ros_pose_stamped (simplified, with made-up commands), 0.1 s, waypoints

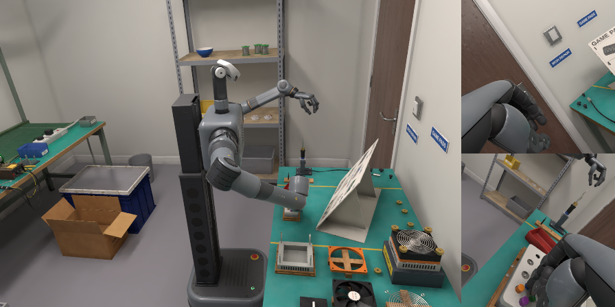R 354 -199 62, -4 15 -99, 9 99 14, 0, tips 24 44 81, 23 44 123, 6 44 75, -13 40 67. L 498 422 269, 37 -22 -90, -86 28 -43, 13, tips 17 -32 124, 25 -62 125, 6 -62 125, -13 -40 67. Base. Camera 279 -1417 910, -13 89 -44, 99 11 -8
right_pose: {position: {x: 0.3541, y: -0.1992, z: 0.0622}, orientation: {x: -0.042, y: -0.996, z: -0.072, w: 0.023}}
right_gripper: {position: 0.0000}
right_thumb: {thumb_x: 0.0236, thumb_y: 0.0441, thumb_z: 0.0806}
right_index: {index_x: 0.0233, index_y: 0.0445, index_z: 0.1226}
right_middle: {middle_x: 0.0056, middle_y: 0.0437, middle_z: 0.0751}
right_ring: {ring_x: -0.0131, ring_y: 0.0402, ring_z: 0.0669}
left_pose: {position: {x: 0.4976, y: 0.4215, z: 0.2692}, orientation: {x: -0.565, y: 0.794, z: -0.204, w: 0.091}}
left_gripper: {position: 0.0128}
left_thumb: {thumb_x: 0.0170, thumb_y: -0.0323, thumb_z: 0.1240}
left_index: {index_x: 0.0248, index_y: -0.0617, index_z: 0.1251}
left_middle: {middle_x: 0.0056, middle_y: -0.0615, middle_z: 0.1249}
left_ring: {ring_x: -0.0131, ring_y: -0.0399, ring_z: 0.0669}
base: {forward: 0.0000, left: 0.0000, turn_left: 0.000}

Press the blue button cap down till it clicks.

right_pose: {position: {x: 0.3539, y: -0.2025, z: 0.0491}, orientation: {x: -0.043, y: -0.996, z: -0.070, w: 0.024}}
right_thumb: {thumb_x: 0.0241, thumb_y: 0.0441, thumb_z: 0.0806}
right_index: {index_x: 0.0232, index_y: 0.0472, index_z: 0.1236}
right_middle: {middle_x: 0.0056, middle_y: 0.0440, middle_z: 0.0758}
right_ring: {ring_x: -0.0130, ring_y: 0.0402, ring_z: 0.0668}
left_pose: {position: {x: 0.4991, y: 0.4201, z: 0.2692}, orientation: {x: -0.565, y: 0.794, z: -0.203, w: 0.091}}
left_gripper: {position: 0.0134}
left_thumb: {thumb_x: 0.0170, thumb_y: -0.0319, thumb_z: 0.1230}
left_index: {index_x: 0.0244, index_y: -0.0615, index_z: 0.1243}
left_middle: {middle_x: 0.0056, middle_y: -0.0611, middle_z: 0.1244}
left_ring: {ring_x: -0.0131, ring_y: -0.0399, ring_z: 0.0670}
